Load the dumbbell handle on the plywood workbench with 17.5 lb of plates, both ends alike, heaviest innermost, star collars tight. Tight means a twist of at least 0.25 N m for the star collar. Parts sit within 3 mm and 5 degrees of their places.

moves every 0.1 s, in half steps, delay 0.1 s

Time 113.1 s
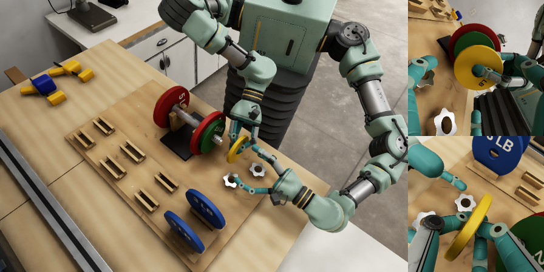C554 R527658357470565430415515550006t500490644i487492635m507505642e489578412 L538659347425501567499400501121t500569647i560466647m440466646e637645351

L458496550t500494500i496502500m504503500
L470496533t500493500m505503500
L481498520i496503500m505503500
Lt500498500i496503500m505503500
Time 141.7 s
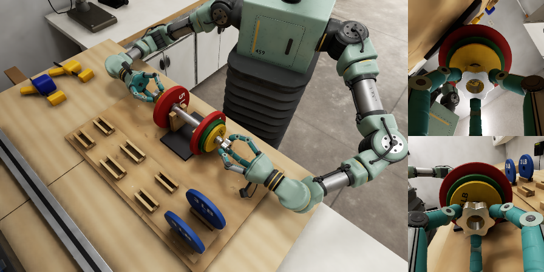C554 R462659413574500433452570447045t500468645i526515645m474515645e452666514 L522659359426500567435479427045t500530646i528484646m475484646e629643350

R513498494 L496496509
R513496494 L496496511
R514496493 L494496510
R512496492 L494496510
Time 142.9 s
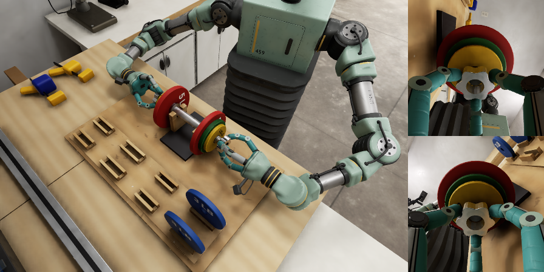C554 R464659412575500434497600496045t500468645i526515645m474515645e449661515 L520659361426500567462418458045t500530646i527484646m474485646e628649352

R509496495605500404500 L499496504395500596500t501474489i467521480m532519481
R509496495607500405500 L499496504397500596500
R509496495607500405500 L499496504397502596500e486530514
R509496495600500411500 L499496504401502592500
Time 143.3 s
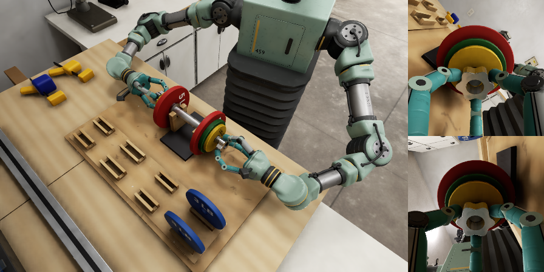C554 R464659411575500434553561559045t500469645i526515645m474515645e444650516 L520659361425501567523406526045t500529646i527483646m473485646e627657355

R509498495571500436500 L499496504428500566500
R506498496
R502498501 L505496498m534517481
R496498505503500499500 L511496494
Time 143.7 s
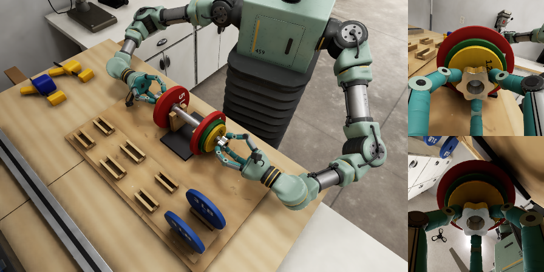C554 R464659411575499434565523573045t500469645i526515645m474515645e443646516 L520659361425501566546429553045t500530646i527483645m473485646e627659356

R496498505
L511494494499500502500
hold
Lt501474488i467522479
L509496493
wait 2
R499498504t500520492i476484487m522486489 L509496495t500480492i474518486m527513487
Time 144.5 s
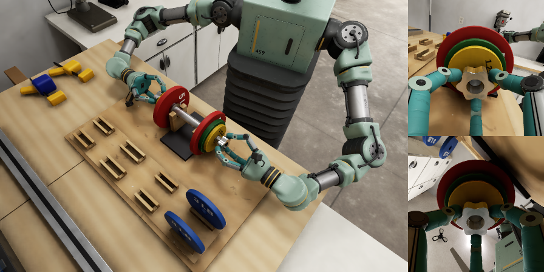C554 R464659412575500434565523573045t500468645i526515645m474515645e443645516 L520659361426500567547429552045t500530646i527484646m473485646e626659356

R499498502t500507498i491494497m508495497 L506496496t500493498i491506497m510505497
Rt500499500i501500500m499500500 Lt500501500i501500500m499500500
R499498502495500507500t500498500i502501500m498501500 L506496496506500496500t500502500i502499500m498499500
R501498503466500532500t500497500i502501500m498501500 L505496498534500468500t500503500i503499500m498499500
R502498501432500561500 L504498500568500439500t500504500i503498500m498498500
R504498501406500583500t500499500i501500500e514542497 L504498501592500416500
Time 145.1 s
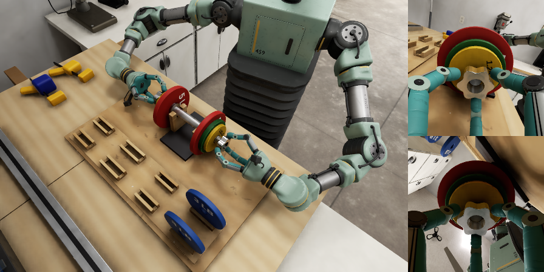C554 R464659412575500434562537570052t500466645i529517646m471517646e443646516 L521659361426500567540420544052t500533646i529482646m470483647e626659356

R504498501399500591500t500501500 L503498503599500410500i501499500m498499500e503468486
R504498501398500593500t500501500 L504496501599500408500t500502500
R504496501399500591500 L504498501599500408500i501500500
R504496501399500591500 L504498501600500407500
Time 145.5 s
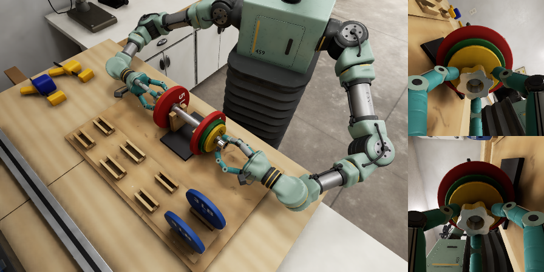C554 R464659411575500434525593528052t500466645i530517646m471517646e446653516 L521659361426500567489401488057t500536647i531481646m468482647e628654353

R504496501399500591500 L504498501600500407500
R504498501398500593500 L504496501600498407500e497462486
R506498502403500586500t500502501i498499501m502499501 L502498501595498413500t500496500i498502501m504502500
R506496500432500561500i497498501m503498501 L501496503567498441500t500495500i493505501m505502500
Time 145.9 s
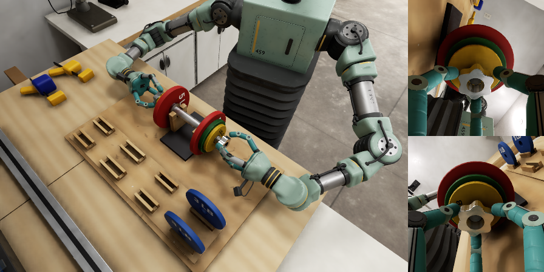C554 R464659412575500434471590468052t500466645i530517646m471517646e450662515 L521659361426501567444446438058t500537647i532481646m468482647e628648351

R507496499466500532500t500503501 L500498504533500470500t500495500i497502500m505502500
R505496498490500509500t500498500i501500500m504497500 Lt500495500i495503500m505503500
R505496498504500495500t500510497i487492495m513493495 L500496504496500505500t500499499i497501499m501501499
R504496500534500468500t500521492i475485487m525486487 L500496504466500532500t500489496i484509494m514509494e493508501
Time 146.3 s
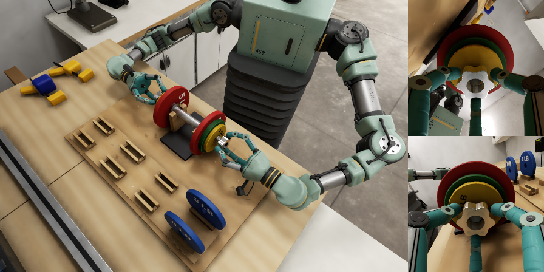C554 R464660411575500434455574450048t500466646i528516646m473515647e452667513 L520659361425500567436472428049t500532647i529484647m472483647e628645350

R504496501568500439500t500529487i466480480m533481480 L502496505432500561500t500479492i472516486m526516487
R504496501592500416500i467482481 L503496503408502584500t500472488i465521479m534519480
R504496501601500409500t500527488 L503496503401502592500
R504496501604500408500e472444506 L504496501398500593500
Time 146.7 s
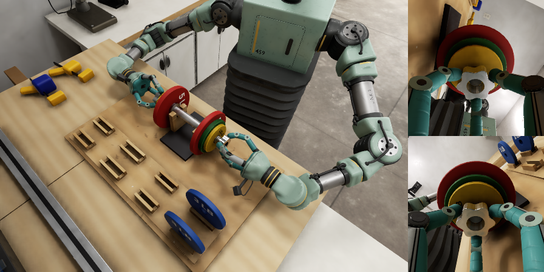C554 R465659411575500434486598484045t500469646i526515646m474516646e450663514 L520659361426500567453428449045t500530646i527484646m474485646e628648351

R501496503604500408500 L504496501398500593500t500474488m533518481
R501498503602500407500 L504496501398500593500e491530512
R501498503602500407500 L504498501398500593500
R501498503602500407500 L504498501398500593500
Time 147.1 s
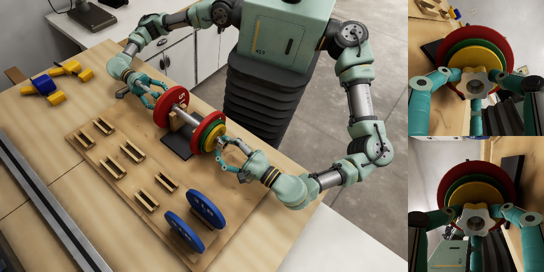C554 R465659411575500434539581544045t500469646i526516646m474516646e446653516 L520659361426501567504400506045t500529646i527484646m473485646e627655354

R501498503597500414500 L504496500404500589500
R501498503570500440500 L503496499432502561500
L503496499466502532500
L504496500490500509500
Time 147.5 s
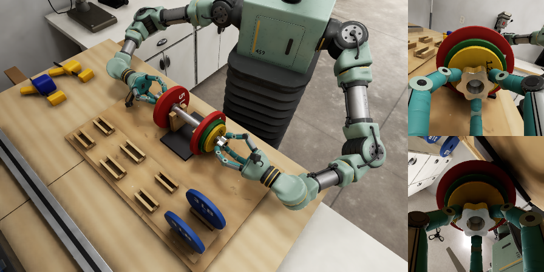C554 R465659411575500434564524573045t500469646i526516646m474516646e443646516 L520659362426501567546428552045t500530646i527484646m473485646e626660356

Li467522480m534517480
hold
Rt500520493i475485488m525484487 Lt500480492i474517487m527513487
R500498504t500507498i491495497m509494497 L507496499t500493498i490506497m510505497
R500496506t500499500i501500500m499500500 Lt500501500i500499500m499500500
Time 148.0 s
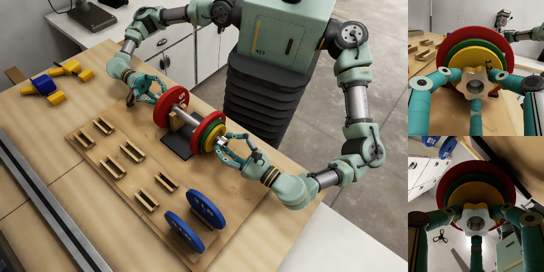C554 R465659411575500434565522573045t500469646i527516646m474516646e443645516 L520659362425501567547430554045t500530646i527484646m473485646e626660356

Rt500498500i502501500m498501500 Lt500502500i501499500m498499500
R502496505493500506500t500497500i502501500m498501500 L506498500507500494500t500503500i502499500m498499500
R502496505464500531500t500497500i502501500m498501500 L506498500537500467500t500504500i503499500m497499500e501484492
R505498504432500563500 L506498502571500436500
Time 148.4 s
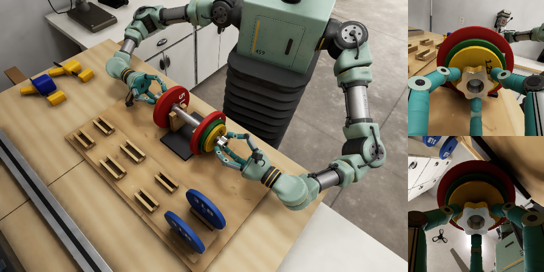C554 R464659411575500434564524573051t500466646i529517646m472517647e443645516 L521659361425501567546428552051t500533646i529482647m470483647e627660356

R506498502406500585500t500500499 L504496501598500412500t500502500
R504498501398500593500t500501500i501501500m498501500 L504498501605500404500t500501500m499499500
R504496501396500592500t500499500i502501500m497501500 L504498501605500404500t500501500i501500500
R504496501396500592500t500498501 L503498503605500404500t500502500e498462484
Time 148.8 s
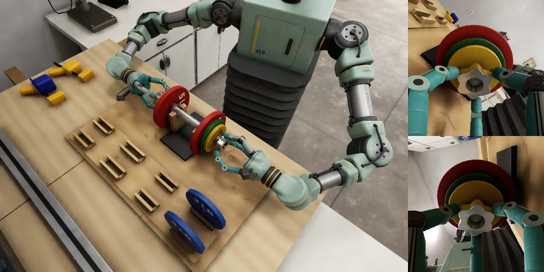C554 R464659412575500434537583542054t500465646i531518646m470518647e445651517 L521659361426500567501400501056t500536646i531481647m468482647e628656354

R504498501398500593500 L501496503605500404500
R504498500398500593500e521550485 L501496503606500402500i501500500
R504498501398500593500 L504498501606500402500
R506496500402500588500t500504500i497498500m504498500 L504498501599500408500t500497501i496503500m504502500
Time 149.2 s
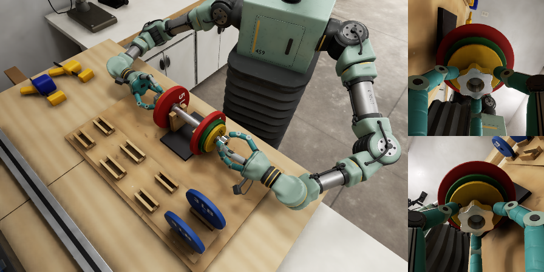C554 R464659411575500434477594474058t500463646i532519646m468519647e450663515 L521659362426500567445444439058t500537646i532481647m468482647e628647351

R504496500430500560500t500505500i496497500m504497500 L501498503568500437500t500491501i495503500
R507496499464500531500m504497500 L500496504534500468500t500496500m505502500
Rt500505500i496498500m504497500 Lt500497500i495503500m504502500
R506496500505500498500t500505500i501500500m504498500 L502496505496500505500t500497499i498501499m501500500
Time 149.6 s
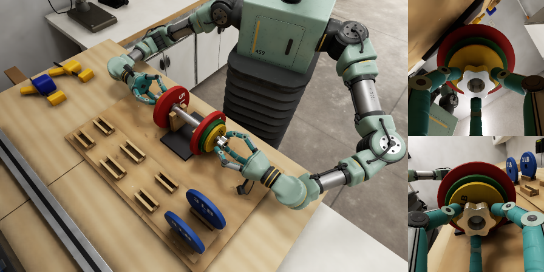C554 R465659411575500434454572448050t500467646i529517647m471516647e452667513 L520659361426500567434482427050t500533647i529484647m472484647e628644350

R504496501536500469500t500505499i493496498m508496498 L502496505465500533500t500486496i486508495m513508495e495508502
R504496501570500440500t500515494i479488491m521488491 L502498505429500564500t500476490i473515486m525515487
R504496500594500415500t500525489i467481482m531481482 L503496503404500589500t500469486i466520479m533519480
R504496501601500409500t500527487i465481479m533480479 L503496503395500596500i466521480
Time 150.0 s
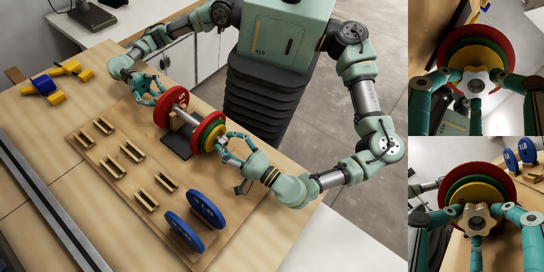C554 R465659411575500434479595476046t500470646i528516646m474516646e450663515 L520659362425500567446441440045t500531646i526484646m474485646e628647351

R504498501602500407500t500526488i466481481m532480480 L506496502394500598500i467521480
R503498503602500407500i466482481e474444505 L506496502392500597500
R503498503604500408500 L506496502394500598500i467522480
R503498503604500408500 L506496502394502598500
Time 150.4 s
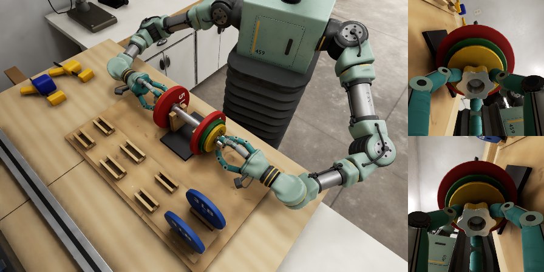C554 R465659411575500434533587537045t500470646i528515646m474515646e446653516 L520659362425501566495400495045t500530646i527483646m475484646e628655354

R503498503604500408500 L506496502394502598500e487528512
R502498505598500412500 L506496502399500591500
R502498505570500440500 L506496500429500564500
R502498505536500469500 L506496500465500533500
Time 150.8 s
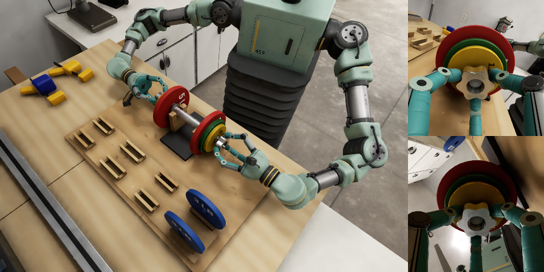C554 R465659410575500434563533570045t500470646i527515646m474515646e443647516 L520659362425501567541422547045t500530646i526483646m475484646e627659355

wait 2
L506496500500500500500t500472487i468523480
Rt500520492i474486488m525485487 Lt500478491i475518486m525516487
R501496507t500507498i490495497m509495497 L508496501t500492498i491507497m509506497
Rt500499500i501500500m499500500 L509496499t500501500i500499500m499500500
